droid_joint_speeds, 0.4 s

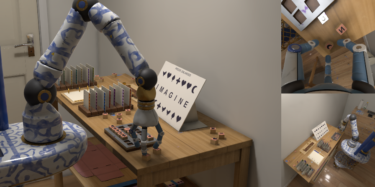R joints 0 27 -43 122 29 42 3, 361 -223 48, 0 1 -100, 41 -91 -1, 56, tips 0 -36 146, 31 18 146, -31 18 147. Torso joints 533. Base. Camera -287 -1390 679, 45 84 -31, 88 -47 0

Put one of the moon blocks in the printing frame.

[0.02, 0.05, 0.00, -0.03, 0.00, 0.01, 0.01, 0.68, 0.000, 0.018, 0.000, -0.010, -0.005, 0.000, 0.010, -0.008, 0.000, 0.000, 0.000, 0.000, 0.000]
